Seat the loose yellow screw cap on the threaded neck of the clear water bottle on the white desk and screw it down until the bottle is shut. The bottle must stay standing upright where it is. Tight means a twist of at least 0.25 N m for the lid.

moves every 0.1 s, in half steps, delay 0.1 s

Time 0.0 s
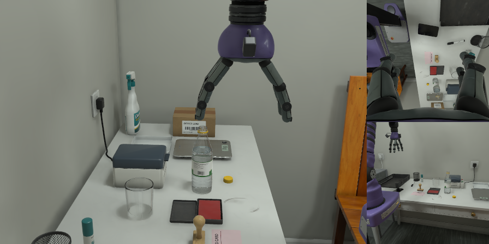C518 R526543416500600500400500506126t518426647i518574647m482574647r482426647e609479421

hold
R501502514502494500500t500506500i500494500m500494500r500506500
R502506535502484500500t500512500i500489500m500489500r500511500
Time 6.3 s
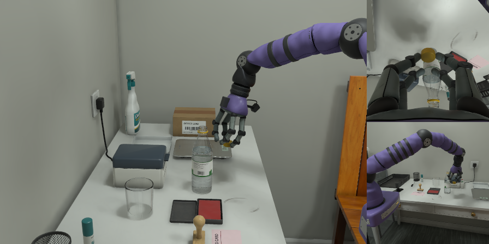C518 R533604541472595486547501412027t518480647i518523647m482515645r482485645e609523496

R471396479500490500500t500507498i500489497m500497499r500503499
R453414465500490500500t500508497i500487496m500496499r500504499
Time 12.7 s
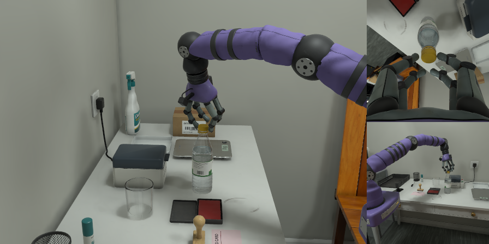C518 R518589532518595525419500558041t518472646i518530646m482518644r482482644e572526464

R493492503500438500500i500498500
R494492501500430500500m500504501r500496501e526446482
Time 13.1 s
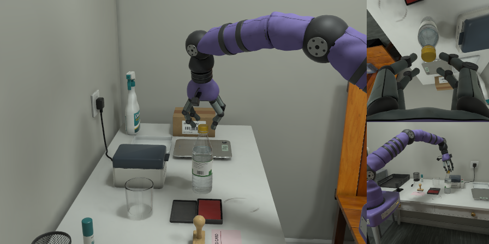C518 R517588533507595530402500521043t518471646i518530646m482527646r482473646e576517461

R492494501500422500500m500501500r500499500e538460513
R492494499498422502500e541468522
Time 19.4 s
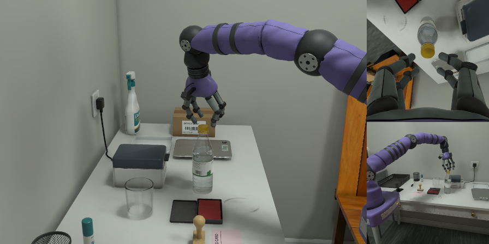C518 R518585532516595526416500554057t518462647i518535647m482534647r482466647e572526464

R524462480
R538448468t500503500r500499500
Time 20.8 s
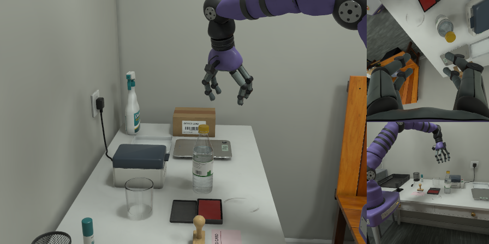C518 R533565520516595526416500554070t518457646i518543647m482542647r482457647e584500448

hold
hold
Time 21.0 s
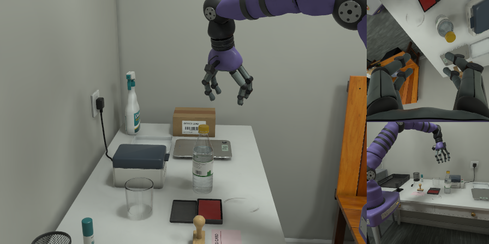C518 R533565520517595526416500554070t518457646i518543647m482542647r482457647e584500448

hold
hold
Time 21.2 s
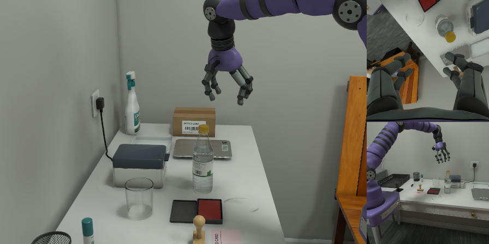C518 R533565520517595526416500554070t518457646i518543647m482542647r482457647e584500448

done
